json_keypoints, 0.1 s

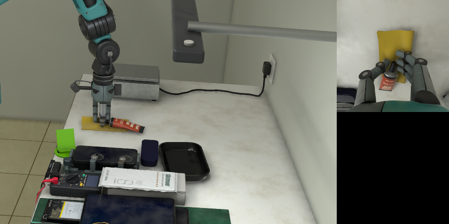R 428 203 20, 0 0 -100, -14 99 0, 12, tips 0 -14 121, 19 13 123, 0 13 123, -19 14 123. Camera 561 -1292 787, 4 90 -44, 100 0 8
{"arm": {"points": [427.4, 203.7, 140.0, 430.0, 187.3, 20.1, 425.4, 219.2, 20.0], "thumb": [0.0, -13.7, 120.6], "index": [19.3, 13.3, 122.8], "middle": [0.0, 13.3, 122.9], "ring": [-19.3, 13.8, 122.8]}}

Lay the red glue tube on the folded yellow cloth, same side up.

{"arm": {"points": [427.6, 203.8, 139.8, 429.8, 190.1, 19.8, 425.9, 216.6, 19.7], "thumb": [0.0, -11.3, 121.6], "index": [19.3, 9.2, 123.2], "middle": [0.0, 8.9, 123.1], "ring": [-19.3, 9.2, 123.0]}}
